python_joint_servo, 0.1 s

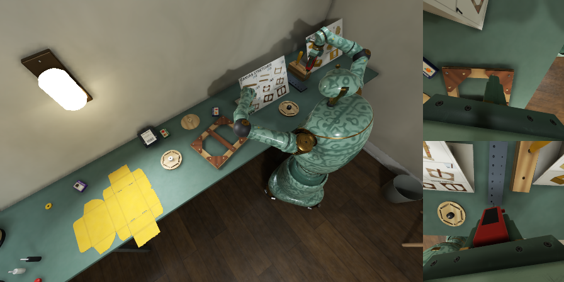R joints 127 76 -90 105 -134 142 -30, 442 -424 1032, 0 0 -100, 10 -99 0, 42. L joints 127 40 -114 105 -102 93 -65, 512 188 932, 0 0 -100, -99 12 0, 0. Torso joints 221. Base. Camera 1 850 1999, 43 -29 -86, -68 -73 -9
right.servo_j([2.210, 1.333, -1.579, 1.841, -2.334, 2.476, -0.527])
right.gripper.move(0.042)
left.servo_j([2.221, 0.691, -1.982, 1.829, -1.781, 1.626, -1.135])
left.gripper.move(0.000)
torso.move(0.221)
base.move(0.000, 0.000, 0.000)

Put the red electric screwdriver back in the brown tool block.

right.servo_j([2.215, 1.294, -1.617, 1.615, -2.408, 2.469, -0.604])
right.gripper.move(0.032)
